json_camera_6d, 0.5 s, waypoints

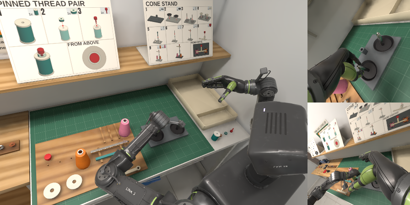R 257 -51 812, -87 48 -6, -42 -68 60, 96, tips 15 -12 123, 21 106 124, 4 106 125, -13 107 122, -28 104 102. L 21 137 992, -15 69 70, -9 70 -71, 9, tips 15 -30 124, 16 -63 126, 7 -45 69, -10 -42 62, -22 -41 56. Base. Camera 1681, 14 -70 -70
{"right": {"position": [0.257, -0.051, 0.812], "rotation": [-0.250, -0.546, -0.799, -0.416, -0.685, 0.598], "gripper": 0.096, "thumb": [0.015, -0.012, 0.123], "index": [0.021, 0.106, 0.124], "middle": [0.004, 0.106, 0.125], "ring": [-0.013, 0.107, 0.122], "little": [-0.028, 0.104, 0.102]}, "left": {"position": [0.021, 0.137, 0.992], "rotation": [0.984, 0.170, 0.049, -0.086, 0.701, -0.708], "gripper": 0.009, "thumb": [0.015, -0.030, 0.124], "index": [0.016, -0.063, 0.126], "middle": [0.007, -0.045, 0.069], "ring": [-0.010, -0.042, 0.062], "little": [-0.022, -0.041, 0.056]}, "base": [0.000, 0.000, 0.000]}

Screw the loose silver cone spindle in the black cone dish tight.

{"right": {"position": [0.257, -0.051, 0.812], "rotation": [-0.248, -0.549, -0.799, -0.420, -0.682, 0.599], "gripper": 0.096, "thumb": [0.015, -0.012, 0.123], "index": [0.021, 0.106, 0.124], "middle": [0.004, 0.106, 0.125], "ring": [-0.013, 0.107, 0.122], "little": [-0.028, 0.104, 0.102]}, "left": {"position": [0.021, 0.137, 0.992], "rotation": [0.984, 0.171, 0.049, -0.086, 0.697, -0.712], "gripper": 0.000, "thumb": [0.014, -0.045, 0.121], "index": [0.018, -0.047, 0.123], "middle": [0.007, -0.045, 0.069], "ring": [-0.010, -0.042, 0.062], "little": [-0.021, -0.041, 0.055]}, "base": [0.000, 0.000, 0.000]}
